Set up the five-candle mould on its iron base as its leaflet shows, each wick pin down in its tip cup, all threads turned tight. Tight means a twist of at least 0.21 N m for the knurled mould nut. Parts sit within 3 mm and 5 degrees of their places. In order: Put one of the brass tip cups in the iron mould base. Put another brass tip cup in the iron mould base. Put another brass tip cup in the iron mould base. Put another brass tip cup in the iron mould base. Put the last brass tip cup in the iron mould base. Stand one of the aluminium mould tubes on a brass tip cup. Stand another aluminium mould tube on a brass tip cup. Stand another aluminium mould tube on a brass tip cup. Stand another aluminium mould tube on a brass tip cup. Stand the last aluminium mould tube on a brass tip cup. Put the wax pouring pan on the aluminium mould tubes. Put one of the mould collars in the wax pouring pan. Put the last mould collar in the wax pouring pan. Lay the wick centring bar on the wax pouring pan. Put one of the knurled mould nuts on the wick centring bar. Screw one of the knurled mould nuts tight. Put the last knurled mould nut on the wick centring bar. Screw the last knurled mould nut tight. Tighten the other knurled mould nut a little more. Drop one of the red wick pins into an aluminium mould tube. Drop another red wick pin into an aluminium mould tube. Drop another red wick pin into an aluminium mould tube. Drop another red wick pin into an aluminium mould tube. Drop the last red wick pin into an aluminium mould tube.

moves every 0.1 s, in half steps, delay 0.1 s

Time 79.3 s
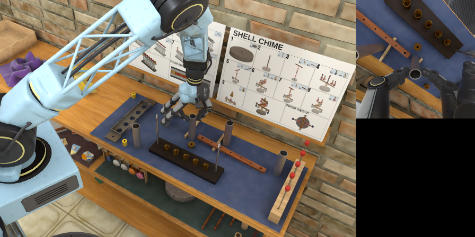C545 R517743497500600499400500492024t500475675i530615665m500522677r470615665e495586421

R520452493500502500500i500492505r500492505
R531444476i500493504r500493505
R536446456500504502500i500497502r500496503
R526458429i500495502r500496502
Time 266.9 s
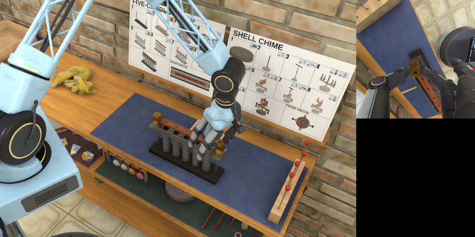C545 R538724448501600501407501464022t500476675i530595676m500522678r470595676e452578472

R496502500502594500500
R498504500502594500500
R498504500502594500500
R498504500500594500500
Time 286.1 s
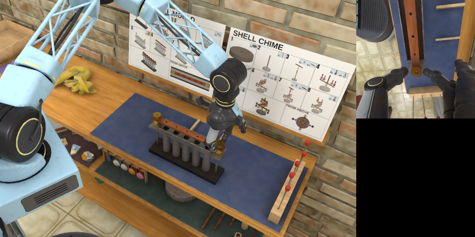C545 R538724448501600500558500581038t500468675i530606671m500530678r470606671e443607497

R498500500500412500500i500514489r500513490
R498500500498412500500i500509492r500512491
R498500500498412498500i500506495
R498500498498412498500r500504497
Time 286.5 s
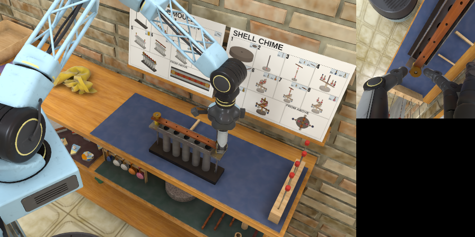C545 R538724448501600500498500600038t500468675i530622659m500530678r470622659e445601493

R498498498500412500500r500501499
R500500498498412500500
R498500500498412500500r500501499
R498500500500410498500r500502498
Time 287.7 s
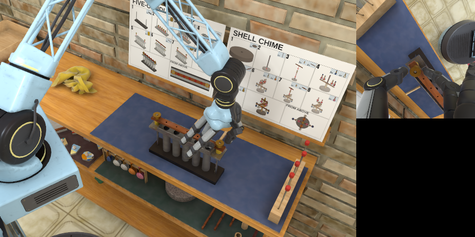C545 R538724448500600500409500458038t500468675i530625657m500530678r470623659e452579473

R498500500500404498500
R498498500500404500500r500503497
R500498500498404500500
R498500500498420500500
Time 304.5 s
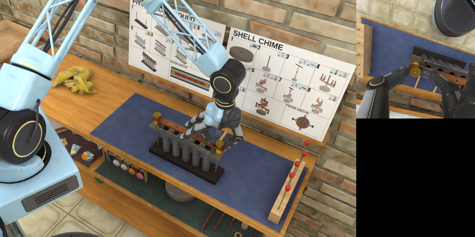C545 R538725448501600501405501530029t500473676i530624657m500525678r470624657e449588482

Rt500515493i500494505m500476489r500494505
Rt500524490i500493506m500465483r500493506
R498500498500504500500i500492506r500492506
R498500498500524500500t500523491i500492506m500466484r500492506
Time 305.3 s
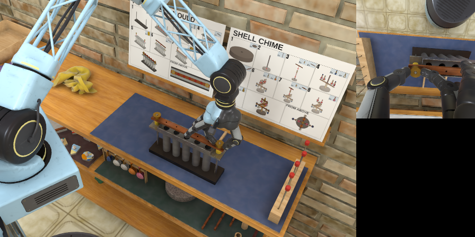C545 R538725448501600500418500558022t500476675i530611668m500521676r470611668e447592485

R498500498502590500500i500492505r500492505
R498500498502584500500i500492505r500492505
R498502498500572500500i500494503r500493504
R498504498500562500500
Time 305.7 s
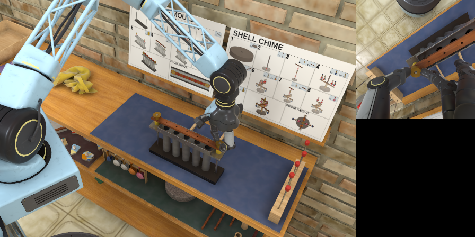C545 R538725448501600500469500595022t500477675i530601674m500522677r470601673e446598491

R498504498500558500500
R498506498502558500500i500497501m500465484
R498506498502558500500
R498506498500558500500
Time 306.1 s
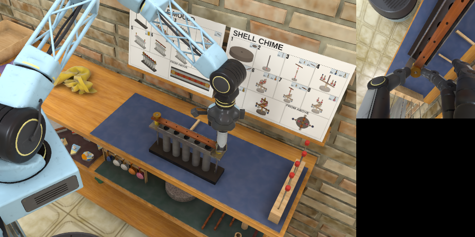C545 R538725448501600500512500599021t500477674i530597675m500522676r470597676e444603494

R498508498500558500500
R496506498500558500500
R498506498502558500500e511542515
R498506498502548500500
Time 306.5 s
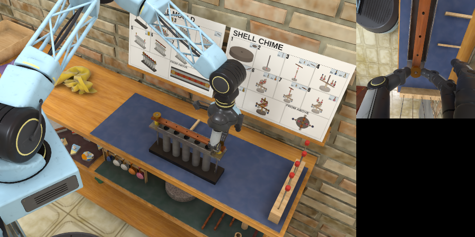C545 R538725448501600500551499586021t500477674i530595676m500521676r470597676e443607497

R498506498500526500500
hold
hold
R498506496500522500500
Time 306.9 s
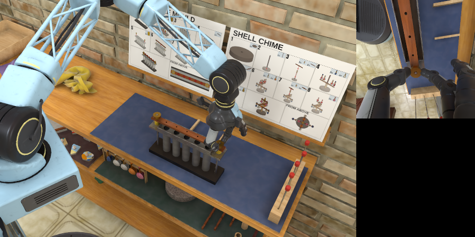C545 R538725448501600500569499572021t500477674i530595676m500521676r470597676e443610498

R498506496500542500500
R498506498500538500500
R496506498502522500500
hold
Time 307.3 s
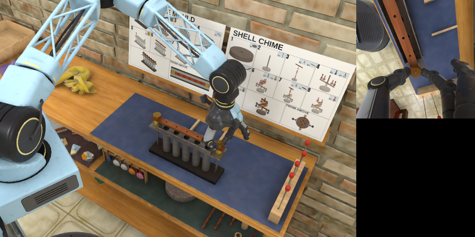C545 R538725448501600500582499557021t500477674i530595676m500521676r470597676e443612499

hold
Rt500516494m500473489
R498508498t500506498m500490497
R498506498t500499500m500500501
R498504498m500501500
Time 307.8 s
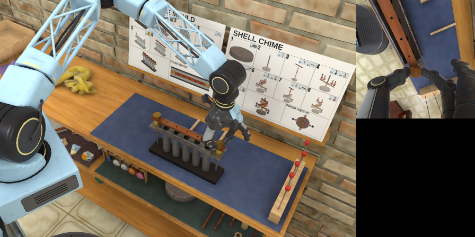C545 R538726448501600501584498554021t500477674i530595676m500522677r470597676e443612499

R496496498t500499500
R494486500t500499500m500500499
R489474513500494500500t500497500m500501499
R479468527500486500500t500494501i500510495m500504500r500509495
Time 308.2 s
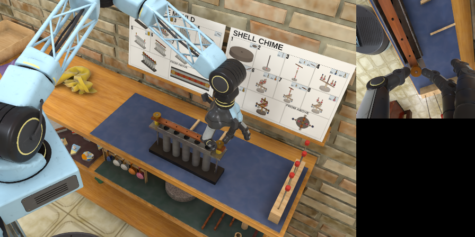C545 R537724448501600501584499554026t500475675i530595676m500525677r470597676e442611499

R464470544498476500500t500494501i500517491m500506501r500516490
R449478555498468500500t500495501i500520488m500505501r500520487
R437488557500462500500i500516489r500516489
R429494552500460500500t500498500i500514490r500513490e437492513
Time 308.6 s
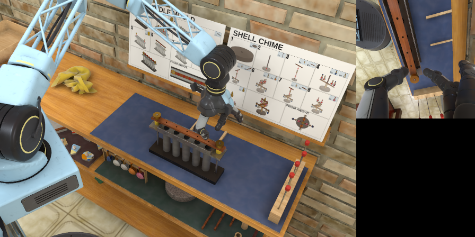C545 R531719456501600500575499566036t500470675i530610669m500529678r470610668e432605500

R424496544500460500500t500498500i500510492r500508493
R422496544498460500500
R422496542498460500500r500503498
R422498540500460502500
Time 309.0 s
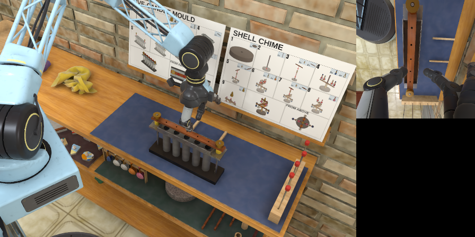C545 R514717467502600500550499587039t500468676i530624658m500530678r470623658e415600501

R422498538500460502500i500501499
R420498538500462500500
R420500538498462500500
R420500540498462500500
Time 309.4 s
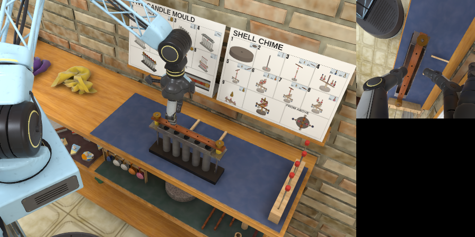C545 R500717474501600501527499596039t500467676i530624657m500530678r470624657e399593499

R430504536500464500500
R439506529500470500500
R459508518500480502500e484510507
R476508509500482502500
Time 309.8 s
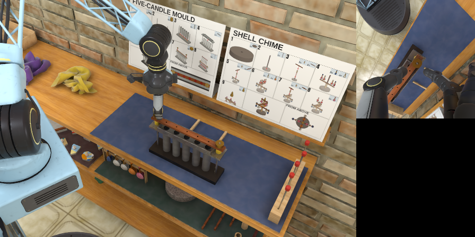C545 R484718481501600500500500600039t500467676i530625657m500530678r470624658e385589496

R490506503500458500500
R496502500498428500500
R498500498498412500500
R498500500500408500500
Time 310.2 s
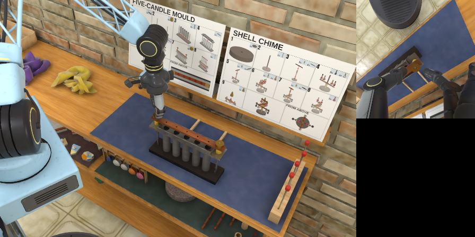C545 R483718482501600500463500593039t500467676i530625657m500530678r470624658e384586494

R498500500500408500500
R498500498500408498500
R498500498500408498500
R498500498498412498500
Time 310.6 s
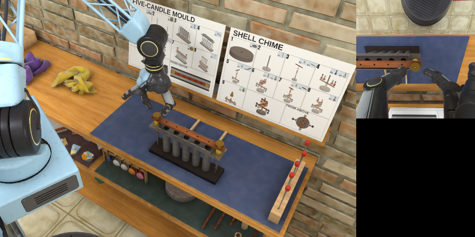C545 R483719482501600501414500550039t500467676i530625657m500530678r470624658e390577488

R498498500498430500500
R498500500500452500500
R498502500500476500500
R498506498
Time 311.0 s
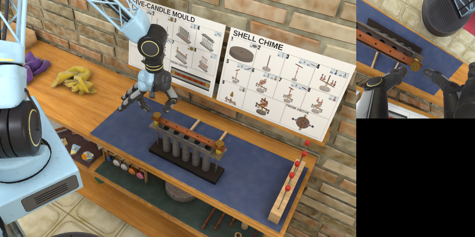C545 R483719482501600500400501510039t500467676i530625657m500530678r470624658e395571482

R498506500
R498506498
hold
R498502498
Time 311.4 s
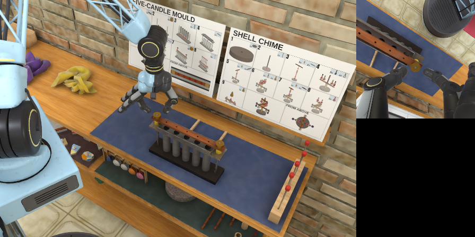C545 R483720482501600500400501506039t500467676i530625657m500530678r470624658e396571482

hold
hold
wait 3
R498502498500496500500
R498502498500490500500
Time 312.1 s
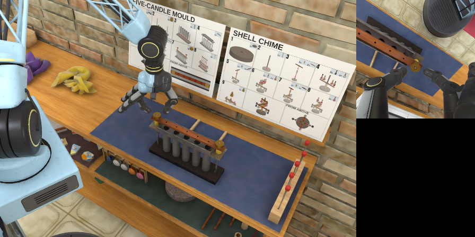C545 R483720482501600500400501506039t500467676i530625657m500530678r470624658e396571482

R498504496500482500500
R498508496500476500500
R500516496500480500500
R500520496500488500500
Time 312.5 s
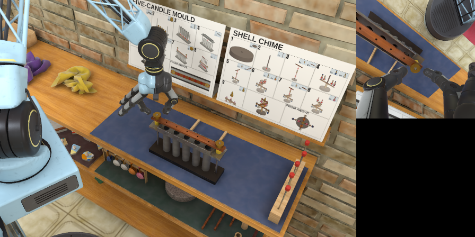C545 R483720482500600500400500497039t500467676i530625657m500530678r470624658e398570481

R498518498500494500500
R498512498
R498508498
hold
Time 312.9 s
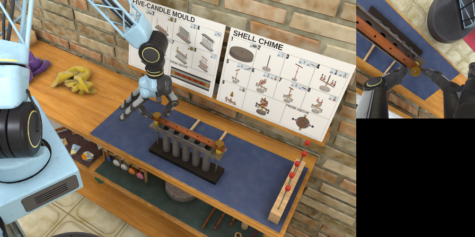C545 R483724482500600500401500489039t500467676i530625657m500530678r470624658e400571482

hold
hold
Rt500503500m500497500
R498500500t500506500m500494500
Rt500510500m500491500
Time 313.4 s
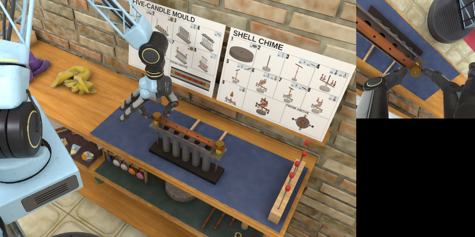C545 R483725481500600500401500489039t500468676i530625657m500530678r470624658e401571482

Rt500511500m500489500
Rt500502499m500497499
Rt500508497i500495504m500485494r500498502
Rt500517493i500493506m500472487r500494505
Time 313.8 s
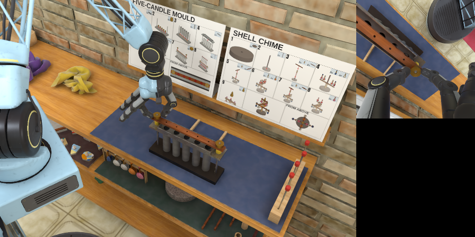C545 R483724482500600500401500489025t500475676i530625657m500523678r470624658e401571482

Rt500523490i500493506m500464482r500491508
R498500498500512500500i500492506m500466483r500491507
R498500498500534500500t500524490i500492506m500464483r500492506
R498500498500560500500i500492506r500492506
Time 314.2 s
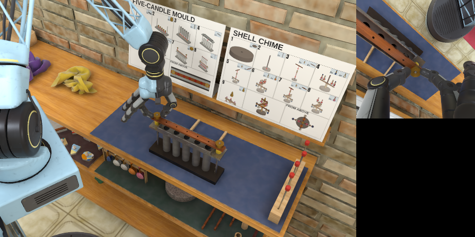C545 R483725482500600500400500495021t500476675i530616664m500521677r470615665e400571483

R498500498500580500500i500492505r500492505
R498500498500590500500i500492505r500493504e480556547
R498500498500592500500i500492505r500497502
R500500498502586500500i500492505m500464482r500495503
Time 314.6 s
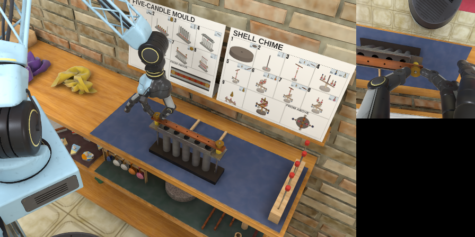C545 R483724482500600500413500550021t500477675i530606670m500521677r470606671e395578488

R500500498502558500500t500523491i500492504r500494503
Rr500497502
Rr500498501
Ri500497501r500498501
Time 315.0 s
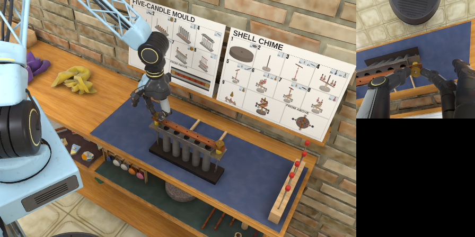C545 R483725482500600500435500576021t500477675i530598675m500521677r470601674e391582492

R498500498500502500500i500497501r500499500
R498500496500522500500r500499500
R500500496500544500500r500498500
R500500498500564498500
R498500498500572500500t500522491r500496502
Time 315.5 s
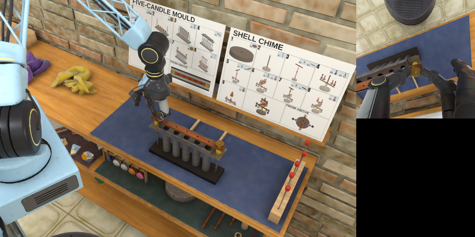C545 R483724482500600500447500585021t500477675i530595676m500522677r470599674e390584493

R498500496500552500500e501540528
hold
R500500496
hold
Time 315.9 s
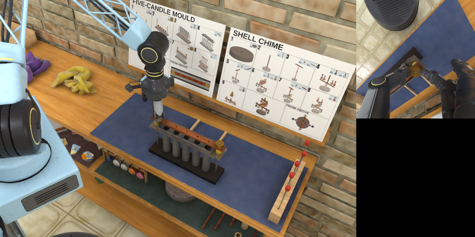C545 R483724482500600500479500598021t500477675i530594676m500521677r470596676e387589496

R500500496500504500500
R500502496500522500500
R500504496500542498500
R500504496500544498500
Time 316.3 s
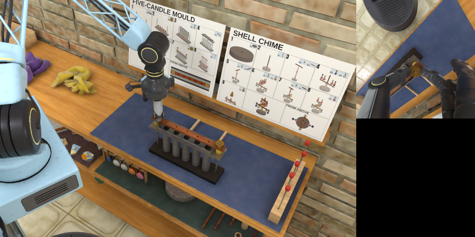C545 R483724482500600500484500599021t500477675i530594676m500522677r470596676e387589497

R498506496500532500500
R498506496500518500500
hold
R498504496500502500500
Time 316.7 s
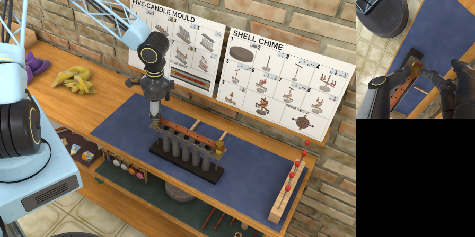C545 R483725482500600500506500600021t500477675i530594676m500522677r470596676e385592498

hold
Rt500518493m500470487r500499500
R498506496t500507498m500488496
Rt500499500m500499500r500501500
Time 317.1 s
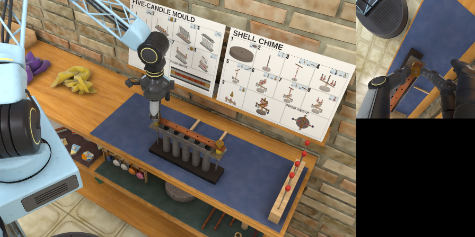C545 R483725482500600500508500600021t500477675i530594676m500522677r470595676e385592498

Rm500501500r500501500
R498504498t500499500
R500496498t500499500
R502486498t500497500m500501500
R514474495t500493500i500509496m500504500r500508496
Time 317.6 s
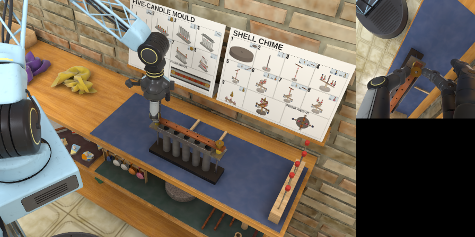C545 R483725482500600500508500600026t500476675i530594676m500525678r470596676e386592498

R532466492i500519490m500505500r500516491
R561470485500498500500t500495501i500520489r500517490
R585478478500496500500i500517488m500502500r500515490
R600486467i500513490r500513491
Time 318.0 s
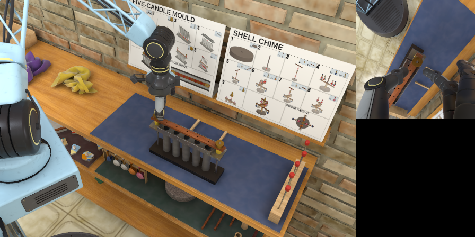C545 R489719480500600500508500600036t500470675i530610668m500529678r470609669e390590497

R602490461500496500500i500509492r500511491
R602494455i500506495r500508493
R602496451500496498500i500503497
R601498447502496498500r500505496
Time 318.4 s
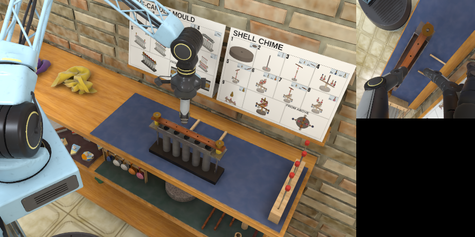C545 R511716473500600500505500600038t500468676i530622659m500529678r470621660e410592498

R601498447502496498500
R601498447500496498500
R600500449500496498500i500501500r500501499
R599502447500496498500
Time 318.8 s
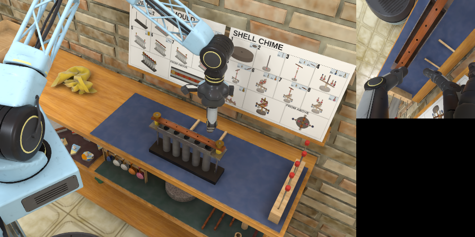C545 R532715463500600500502500600038t500468676i530624657m500529678r470625657e432595495

R599502445500496498500
R599502447502496498500
R599504447502496498500
R599504447502496498500
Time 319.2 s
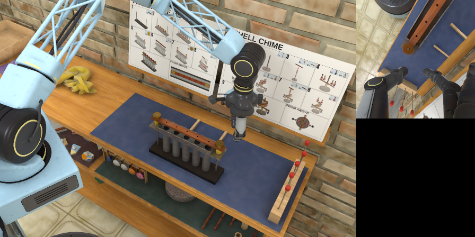C545 R553716453500600500499500600038t500468676i530625657m500529678r470625657e452601489

R599504447500496498500
R599504447500496498500
R599504447500496498500
R599506445502496498500
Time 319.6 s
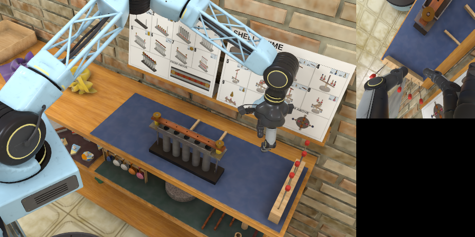C545 R575716443500600499496501600038t500468676i530625657m500529678r470625657e471608480

R597506447502496498500
R584510454502496498500
R566512465
R541512478502498496500
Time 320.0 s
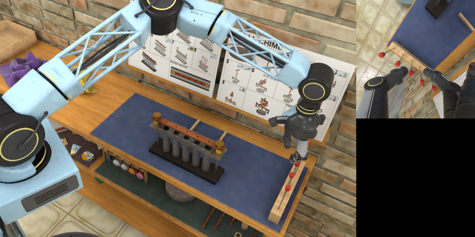C545 R595718432499600499493500600038t500468676i530625657m500529678r470625657e488617467

R519510489
R504506498
hold
hold
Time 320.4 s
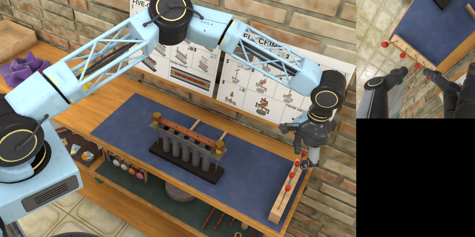C545 R601720429500600500492500600038t500468676i530625657m500529678r470625657e493620463

R498500498
hold
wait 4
R496498500
hold
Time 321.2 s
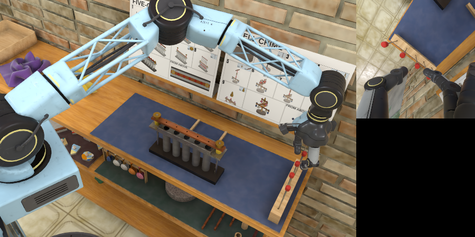C545 R601720429501600500492500600038t500468676i530625657m500529678r470625657e493620463

hold
hold
R496508502502500500500t500502500m500499500
R496516504504498500500t500502499m500498499
R496530504504498500500t500508498i500498502m500488497r500496503
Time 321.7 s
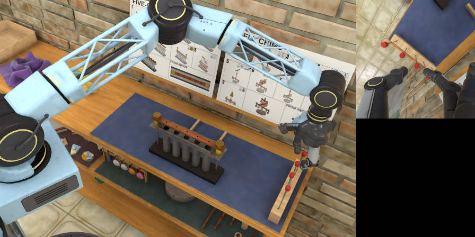C545 R601720430501600501492499600037t500469676i530625657m500529678r470625657e493620463

R496536504504500500500t500502500i500499500m500498500r500499500
R496534502t500505499i500499501m500493499r500498501
R496524500502500500500t500498501i500501499m500504502r500503498
R498512498i500504496
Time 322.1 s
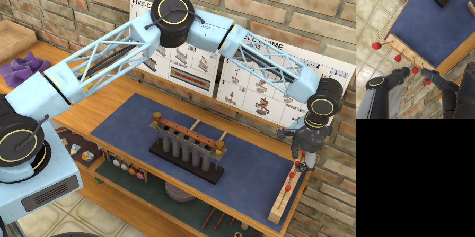C545 R601727431500600503492497600027t500473675i530622660m500524677r470622658e494622462

R498504498i500503497
hold
Ri500503497
Rt500502500i500503498m500498500
Rt500505500m500495500
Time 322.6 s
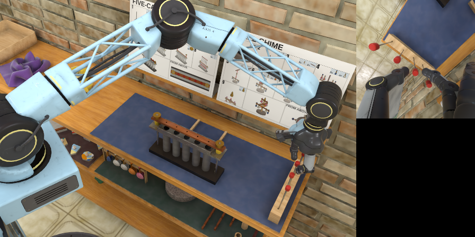C545 R601728431500600504492496600031t500472676i530622659m500526678r470625657e495623462

hold
Rt500505500m500495500
Rt500505500m500495500
Rt500505500m500495500
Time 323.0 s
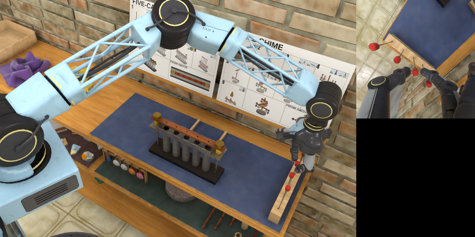C545 R601728431500600504492496600022t500476676i530624657m500522678r470625657e495623462

Rt500505500m500495500
Rt500505500m500495500
Rt500505500m500494500
Rt500504498i500499501m500492497r500499500
Rt500512495i500494505m500480491r500496503
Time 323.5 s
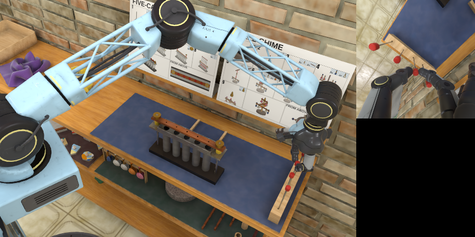C545 R601728431500600504492496600012t500481676i530625657m500517679r470625657e495623462

Rt500520490i500493506m500469482r500493506
R498498500t500521490i500492506m500467482r500493506
R498490500t500522490i500492506m500467482r500494505
R498480500i500492506r500495504
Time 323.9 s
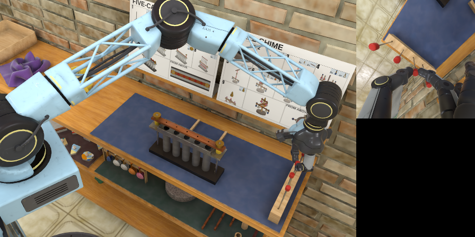C545 R601728431500600504492496600008t500483675i530618662m500514678r470615665e495623462

R498464498i500492505r500495503
R498448498i500492505
R496436498i500492505r500498501
R492430502i500492505
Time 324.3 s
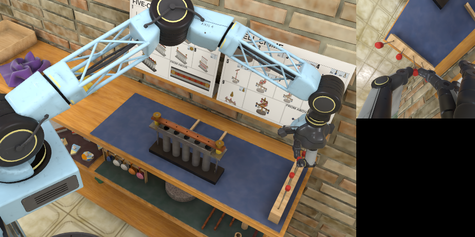C545 R601723431500600504492496600008t500483675i530610668m500514678r470608670e493620462

R476434509500502500500i500492505
R457442518500504500500i500492504
R431450530500506500500
R414456538502506500500
